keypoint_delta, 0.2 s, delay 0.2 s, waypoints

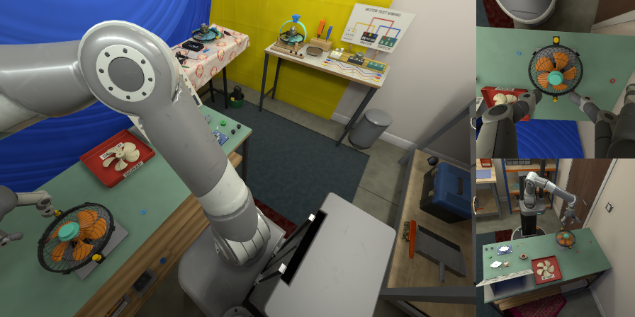R -538 481 143, -12 99 9, -59 0 -81, 50, tips 0 -38 176, 30 124 157, 0 35 178, -30 125 157. Base. Camera 778, 0 81 59, 100 0 0

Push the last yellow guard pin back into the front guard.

R501502499499501496504501503t500500500i500500501m500500500r500500500 B500500500
